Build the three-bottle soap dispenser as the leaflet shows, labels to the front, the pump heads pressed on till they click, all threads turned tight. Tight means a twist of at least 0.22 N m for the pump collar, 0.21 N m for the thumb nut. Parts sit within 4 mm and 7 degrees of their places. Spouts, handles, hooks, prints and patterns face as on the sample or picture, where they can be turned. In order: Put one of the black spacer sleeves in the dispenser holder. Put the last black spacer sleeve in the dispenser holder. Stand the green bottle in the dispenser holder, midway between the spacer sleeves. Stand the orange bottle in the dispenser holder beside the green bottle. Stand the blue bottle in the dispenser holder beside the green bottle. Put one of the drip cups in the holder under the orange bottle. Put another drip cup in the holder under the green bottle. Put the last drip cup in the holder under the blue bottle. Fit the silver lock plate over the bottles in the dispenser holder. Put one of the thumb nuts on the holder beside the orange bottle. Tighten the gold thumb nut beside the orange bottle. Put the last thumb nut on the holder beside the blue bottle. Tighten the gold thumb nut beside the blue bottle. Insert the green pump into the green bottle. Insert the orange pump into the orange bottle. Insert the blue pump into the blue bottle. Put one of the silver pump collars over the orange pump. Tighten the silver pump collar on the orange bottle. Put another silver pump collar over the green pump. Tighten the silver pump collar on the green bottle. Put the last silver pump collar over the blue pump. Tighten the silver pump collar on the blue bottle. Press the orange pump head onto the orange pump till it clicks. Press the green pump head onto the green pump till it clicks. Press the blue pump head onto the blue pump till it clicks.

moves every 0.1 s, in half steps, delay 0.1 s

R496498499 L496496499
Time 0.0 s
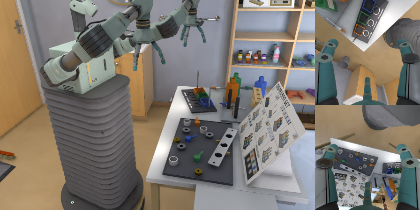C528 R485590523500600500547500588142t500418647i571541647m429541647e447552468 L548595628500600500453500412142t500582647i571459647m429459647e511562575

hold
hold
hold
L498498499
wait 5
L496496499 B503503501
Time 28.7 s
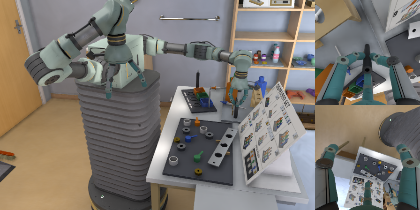C528 R467590459500600500539500592142t500418647i571541647m429541647e408567446 L604659551500600500477500403013t500514646i513493646m487493646e562605609

hold
L499494504
hold
hold
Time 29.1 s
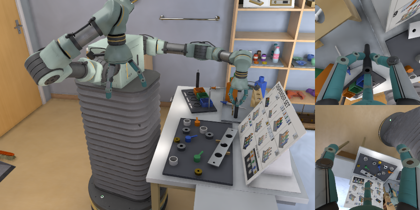C528 R467590459500600500539500592142t500418647i571541647m429541647e408567446 L604659551500600500477500403013t500514646i513493646m487493646e562605609

hold
L491482509e500500503
L481464516
L459434532
L440412546499498502500
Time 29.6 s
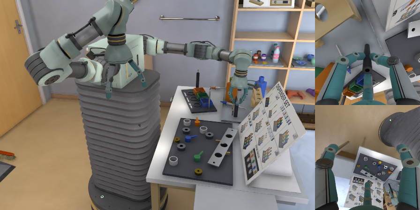C528 R467590459500600500538500592142t500418647i571541647m429541647e408567446 L602656552500600500477500403013t500514646i513493646m487493646e563603612

L426398555
L420394561
L417392561500500503500
L416392563
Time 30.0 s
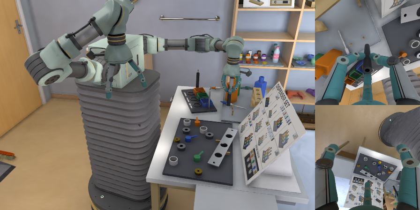C528 R467590459500600500538500592142t500418647i571541647m429541647e408567446 L591639561500600499478500402013t500514646i513493646m487493646e565594627

L416398563
L416408563
L429436555502500504500
L446466540
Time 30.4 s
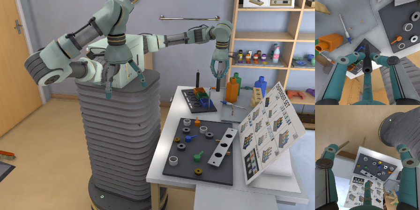C528 R467590459500600500539500592142t500418647i571541647m429541647e408567446 L577623571500600500478500402013t500514646i513493646m487493646e563585638

L470490525
hold
hold
hold
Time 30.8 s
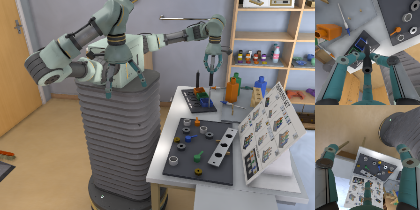C528 R467590459500600500539500592142t500418647i571541647m429541647e409567446 L572621575498600501478500402013t500514646i513493646m487493646e563585640

hold
hold
L499502502
L500508500499500502500
L498512499
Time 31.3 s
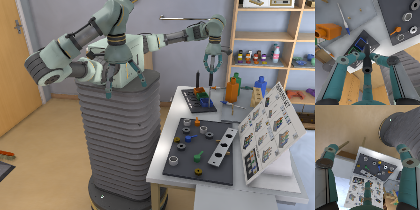C528 R467590459500600500538500592142t500418647i571541647m429541647e408567446 L571621575498600501478500402013t500514646i513493646m487493646e563585640

L500512500i487505494m513509492
L499512502
L499510502
L498496503
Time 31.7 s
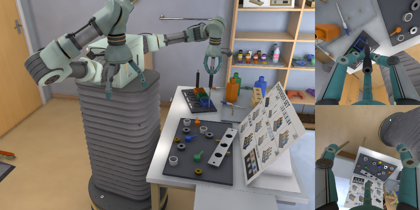C528 R467590459500600500539500592142t500418647i571541647m429541647e408567446 L572623574498600500478500403013t500514646i513493646m487493646e563586640

L499496504
hold
hold
hold
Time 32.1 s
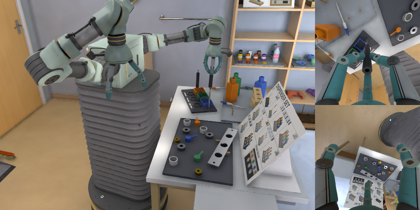C528 R467590459500600500539500592142t500418647i571541647m429541647e409567446 L572623574497600500478500402013t500514646i513493646m486493646e563586640

hold
L498494503
L499492502
L499490502
Li488505494m514507492
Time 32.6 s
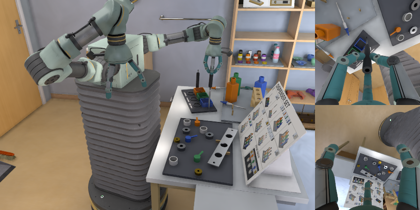C528 R467590459500600500539500592142t500418647i571541647m429541647e408567446 L572622574497600500478500402014t500514646i513492646m486493646e563586640

hold
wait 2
L499500504
L499502504500500497500
L501506506
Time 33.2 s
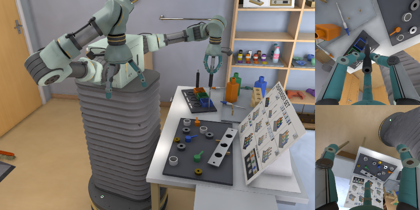C528 R467590459500600500539500592142t500418647i571541647m429541647e408567446 L572622574497600500478500402014t500514646i513492646m487493646e563585640

L499510504
L500512503
hold
hold
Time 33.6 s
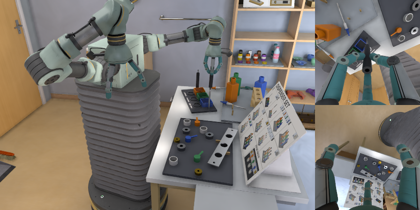C528 R467590459500600500539500592142t500418647i571541647m429541647e408567446 L572624574499600500478500402014t500514646i513492646m487493646e563587641

hold
L498500503
L498514503
L498532503
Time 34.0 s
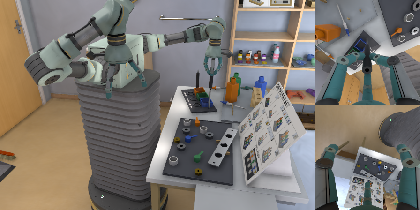C528 R467590459500600500539500592142t500418647i571541647m429541647e408567446 L572625574499600500478500402014t500514646i513492646m487493646e563587641

L499560502
L499580502
L499596502
L498602503e500576503
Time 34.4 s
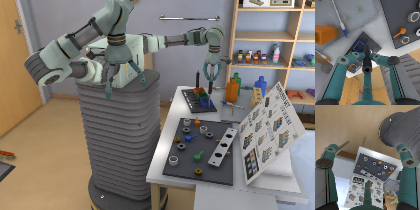C528 R467590459500600500538500592142t500418647i571541647m429541647e408567446 L572637574498600500478500402014t500514646i513492646m486493646e564596642

L498602503e498582503
L499598502t499491496i489507494
L500580503
L500558503t499493497i491505496m511506495
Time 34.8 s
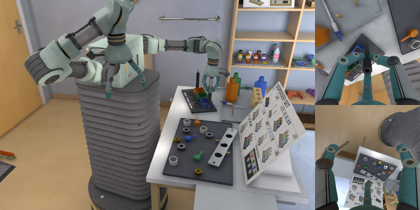C528 R467590459500600500538500592142t500418647i571541647m429541647e409567446 L572654574498600500478500402014t500514646i513492646m486492646e563608643

L500532503t500498499i497502499m504502498
Lt500501500i501499500m499500500
Lt500502500i502499500m498499500
L499498502t500503500i503498500m498499500
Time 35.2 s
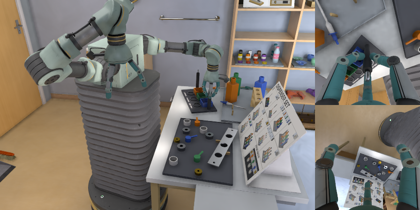C528 R467590459500600500539500592142t500418647i571541647m429541647e409567446 L572658574499600500478500402017t500515646i514491646m484491647e563611643

Lt500504500i504498500m497498500
Lt500507500i506497500m495497499
Lm496497499
Lt500504500m498498500
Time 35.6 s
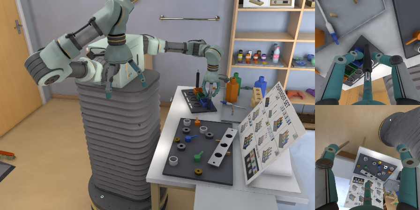C528 R467590459500600500539500592142t500418647i571541647m429541647e408567446 L572658574499600500478500402028t500522646i519489646m480489646e563611643

hold
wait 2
L499498502e502488497
Le503470502
Le504454505
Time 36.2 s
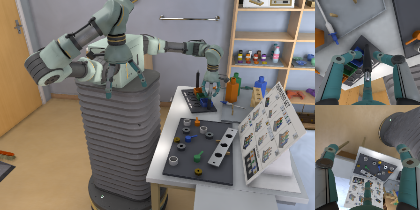C528 R467590459500600500539500592142t500418647i571541647m429541647e408567446 L572658574498600500478500403031t500523646i520488646m479488647e563609643

Le504440505
Le503438502
Le500434500
Le500434497
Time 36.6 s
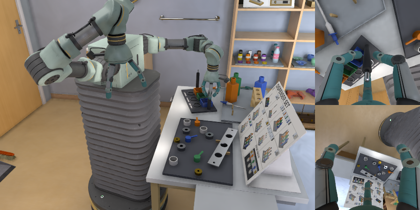C528 R467590459500600500538500592142t500418647i571541647m429541647e408567446 L572658574499600500478500403031t500523646i520488646m479488647e564599644

Le497428493
Le497432488
Le494436491
hold
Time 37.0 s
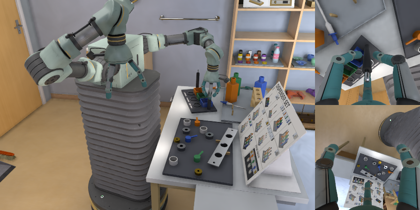C528 R467590459500600500539500592142t500418647i571541647m429541647e408567446 L572658574499600500478500402031t500523646i520488646m479488647e563587643

hold
hold
hold
L499480502
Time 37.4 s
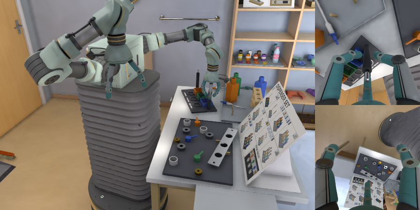C528 R467590459500600500539500592142t500418647i571541647m429541647e409567446 L572658574498600500478500402031t500523646i520488646m479488647e563585643

L498460503
L499424504
L502400511
L512394538
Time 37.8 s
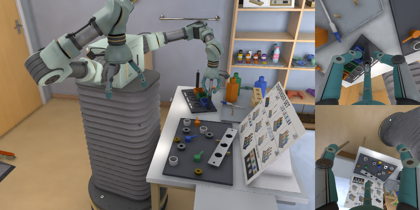C528 R467590459500600500539500592142t500418647i571541647m429541647e408567446 L572648575499600500478500402031t500523646i520488646m479488647e561579644

L524406569501500498500
L537438600
L547464617t500505500i504498500m496498500
L560486619
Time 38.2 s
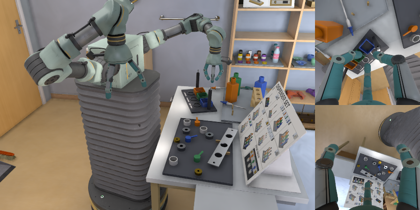C528 R467590459500600500538500592142t500418647i571541647m429541647e409567446 L577636588499600500478500402032t500524646i521488646m479488647e557572655

L572496613m497498500
L587500602
L597502592500500497500
L607500581
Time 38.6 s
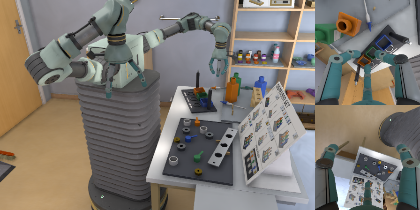C528 R467590460500600500539500592142t500418647i571541647m429541647e409567446 L591636606499600500478500402040t500528646i524486646m476486647e553574665

L612500573
L615500566
L612500556
L593500542
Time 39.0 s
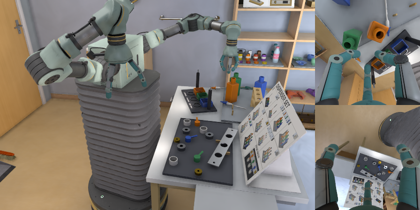C528 R467590460500600500539500592142t500418647i571541647m429541647e409567446 L610636617500600500478500402040t500528646i524486646m476486647e555575662

L568500529
L537498517
hold
hold
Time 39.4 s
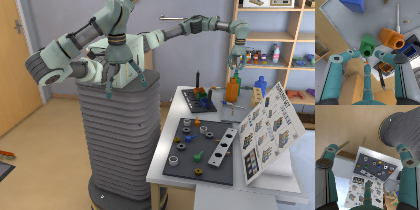C528 R467590459500600500539500592142t500418647i571541647m429541647e408567446 L619636621500600500478500402040t500528646i524486646m476486647e558576656

hold
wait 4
L498498499
hold
hold
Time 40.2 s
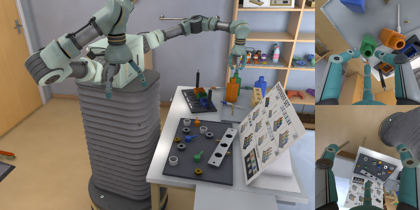C528 R467590460500600500539500592142t500418647i571541647m429541647e408567446 L619636621500600500478500402040t500528646i524486646m476486647e558576656

hold
hold
L496508502
L496518502
L497532505
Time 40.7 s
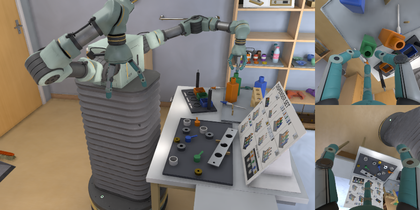C528 R467590459500600500539500592142t500418647i571541647m429541647e408567446 L619637621500600500478500402040t500528646i524486646m476486647e558577656

L498538503t500497500i497502500m504502500
L498540503t500496500i496502500m505503500
L499532502i496502500
L499520502t500496500i496502500m505503500
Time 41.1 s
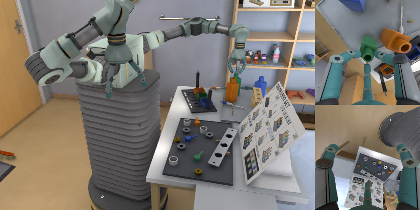C528 R467590460500600500539500592142t500418647i571541647m429541647e408567446 L619644621500600500478500402034t500525646i522487646m479488647e558580657

Lt500496500i496502500m505503500
Lt500496500i496502500m505503500
Lt500501500i496502500m505503499
Li496503500m500500499
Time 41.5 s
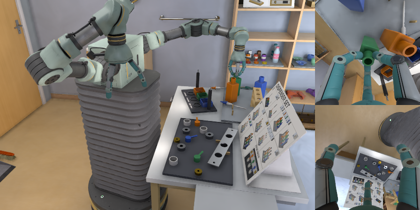C528 R467590459500600500539500592142t500418647i571541647m429541647e408567446 L619646621500600500478500403025t500522647i518489647m483490647e558581657

Lt500497499i497502499m505503498
Lt500489496i489506494m513507493
Lt500486495i486508492m518510491
L490492503500502500500i486508492
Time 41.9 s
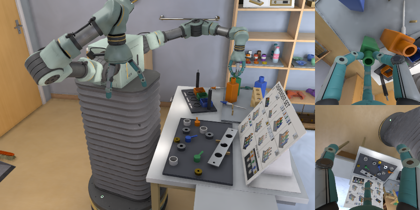C528 R467590460500600500538500592142t500418647i571541647m429541647e409567446 L620646621500600500478500402022t500521646i516491646m484491647e558581657

L482482504500506500500
L456470513500510500500
L424456524500512500500t500487494i484509490m518511489
L392448531500514500500t500485493i482510489m520512488
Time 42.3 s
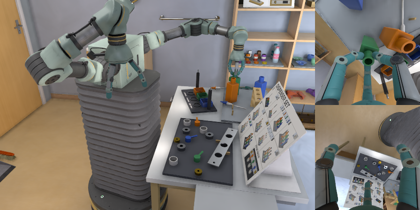C528 R467590459500600500539500592142t500418647i571541647m429541647e408567446 L616644622500600500474500403022t500521646i516491646m485491647e556579663

L373446530499516502500t500483492i480511488m522513486
L367446513499520502500
L368448492500522503500
L375448465500522503500m522512486
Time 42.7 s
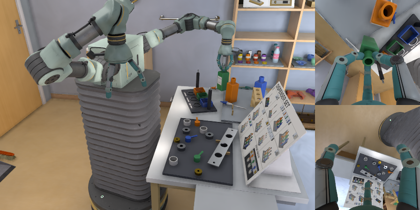C528 R467590460500600500539500592142t500418647i571541647m429541647e408567446 L595635626500600500465500406021t500521646i515491646m485491647e546575679

L383450441500522503500
L392466425500522503500
L401496419499524502500
L420526433499524502500
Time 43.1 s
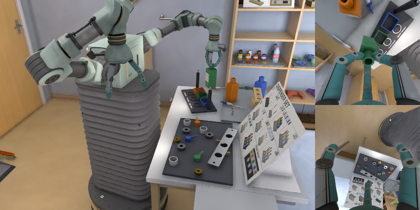C528 R467590460500600500539500592142t500418647i571541647m429541647e409567446 L576629616500600500453500412021t500521646i515491646m485491647e545571678

L450544459499520502500
L476540483
L493524495499506502500
L497508500
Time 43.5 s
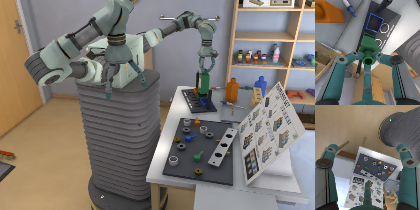C528 R467590459500600500538500592142t500418647i571541647m429541647e409567446 L568635609499600500444500417021t500521646i515491646m485491647e548574676

hold
hold
hold
hold
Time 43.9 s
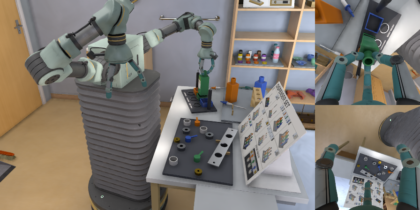C528 R467590459500600500538500592142t500418647i571541647m429541647e409567446 L568636609499600500443499418021t500521646i515491646m485491647e548574676

L499500502
L499504502497502500500i481510489
L499510502
L499510502
L499510502
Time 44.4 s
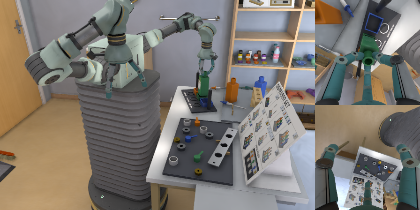C528 R467590459500600500539500592142t500418647i571541647m429541647e409567446 L568638609498600499443498418021t500521646i515491646m485491647e548576677

L499510502
L497512500
L497512500e502500497
L497510500
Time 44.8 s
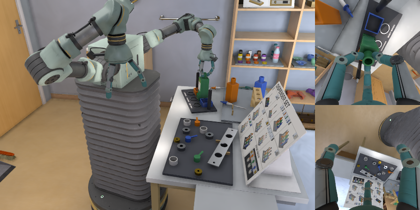C528 R467590459500600500539500592142t500418647i571541647m429541647e409567446 L568640609498600499443498418021t500521646i515491646m485491647e548577677

L499510502
L499510502
L499510502
L497510500
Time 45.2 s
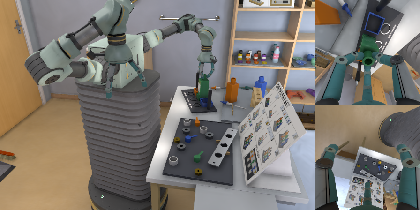C528 R467590459500600500539500592142t500418647i571541647m429541647e409567446 L568643609498600499443498418021t500521646i515491646m485491647e548577676

L496510502
hold
hold
L499498502
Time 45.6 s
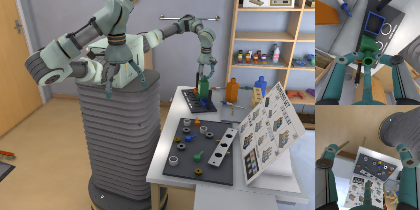C528 R467590459500600500539500592142t500418647i571541647m429541647e409567446 L568645609498600499443498418021t500521646i515491646m485491646e549578677

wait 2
Lt500490496i489505495m513507493
Lt500499500i499501500m501501500
L499500502t500501500i501499500m499499500
L499500502t500503500i502499500m498499500
L499500502500498500500t500503499i503498499m497498499
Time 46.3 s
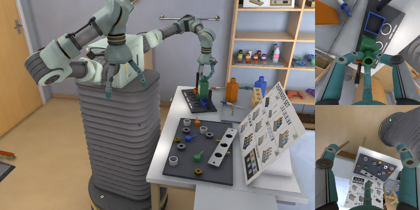C528 R467590459500600500539500592142t500418647i571541647m429541647e409567446 L568645609498600499443498418025t500523647i517490646m483490647e549578677

L499496502t500503500i503498500m497498500
L499484502500500500500t500503500
L502468501t500501500i502498500m497498500
L525450496t500499500i502499500m497498500
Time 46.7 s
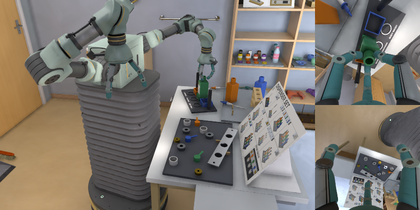C528 R467590459500600500539500592142t500418647i571541647m429541647e409567446 L568643609498600499443498418032t500527646i520489646m480488647e548577676

L551444490501498498500t500499500i502499500
L586454483
L607474478501496498500t500502500i503498501m497499500
L619490475
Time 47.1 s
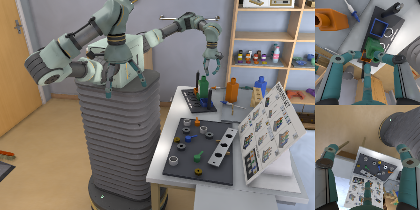C528 R467590459500600500539500592142t500418647i571541647m429541647e409567446 L580636606499600499444499417035t500526646i522487646m478487647e551573670

L622498474t500502500m498499500
L621502476501498498500
L614504478
L592506482501498496500
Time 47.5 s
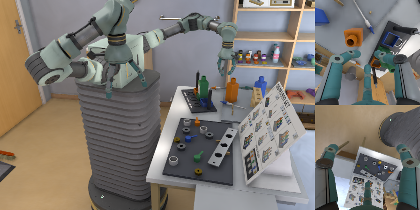C528 R467590459500600500539500592142t500418647i571541647m429541647e409567446 L601636602498600500445499416039t500528646i524486647m476486647e557573656

L565504488
L536502494
hold
hold
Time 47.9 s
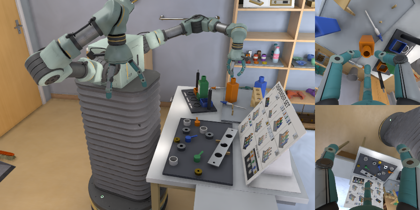C528 R467590459500600500539500592142t500418647i571541647m429541647e408567446 L610637600500600500446500416039t500528646i524486647m476486647e559574650

hold
hold
L498506503
L498516503
L498530503
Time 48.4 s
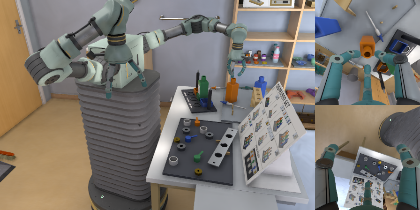C528 R467590459500600500539500592142t500418647i571541647m429541647e408567446 L610638600500600500445500416039t500528646i524486647m476486647e559575650

L498538503t500496500i496503500m504502500
L498538503t500495500i495503500m505503500
L498532503
L499518502t500495500i495503500m505503500
